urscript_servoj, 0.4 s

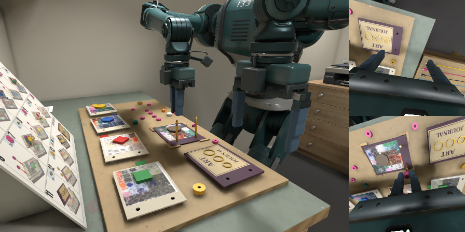R joints 95 -10 -104 75 -82 77 -96, 401 135 917, 0 0 -100, 0 100 0, 17. L joints 92 85 -94 116 -91 88 -149, 366 399 945, 0 0 -100, 0 100 0, 110. Torso joints 391. Base. Camera 664 649 1097, -42 -85 -32, -90 45 -1
servoj([1.6587, -0.1798, -1.8079, 1.3176, -1.4256, 1.3508, -1.6731]) # right
rq_move(215) # right
servoj([1.6002, 1.4790, -1.6445, 2.0184, -1.5873, 1.5289, -2.6007]) # left
rq_move(0) # left
set_torso([0.391])
set_base([0.000, 0.000, 0.0000])

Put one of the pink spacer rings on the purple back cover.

servoj([1.6231, -0.1859, -1.8360, 1.3042, -1.4521, 1.3213, -1.6757]) # right
rq_move(229) # right
set_base([0.000, 0.000, -0.0001])
